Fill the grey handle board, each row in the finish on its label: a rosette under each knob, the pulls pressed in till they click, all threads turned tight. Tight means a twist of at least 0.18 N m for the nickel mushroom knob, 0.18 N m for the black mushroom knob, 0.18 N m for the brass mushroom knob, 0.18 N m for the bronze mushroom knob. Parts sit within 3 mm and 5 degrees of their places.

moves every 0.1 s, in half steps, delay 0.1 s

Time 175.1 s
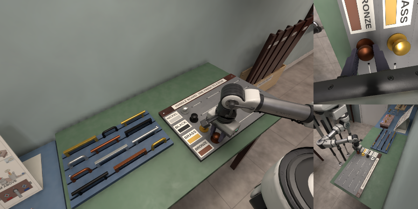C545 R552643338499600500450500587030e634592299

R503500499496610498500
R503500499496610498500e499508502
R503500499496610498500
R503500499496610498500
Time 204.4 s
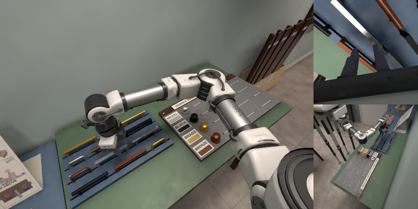C545 R450633324501600500494500600030e537582351

R452508493501434503500
R471512496500446500500
R488514498500462500500
R498510499500480500500
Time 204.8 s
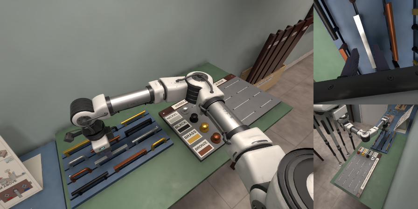C545 R441635323501600500452500588030e527582349

hold
hold
R499510502
R498520504502500501500
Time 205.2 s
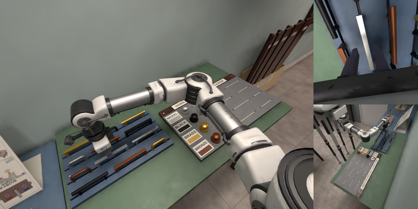C545 R441636323501600501447500585030e527583349

R499528502
R500530500
R500524500
R498516499
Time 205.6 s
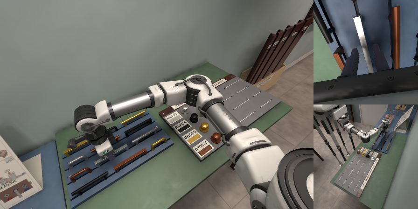C545 R441642323500600501447499585030e527585349

R500508500
hold
hold
R500500500499500502469
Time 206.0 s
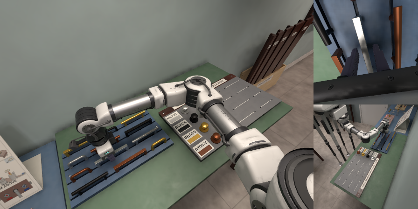C545 R441643323500600501447499585030e527586349

hold
R500500500500500500500
hold
hold
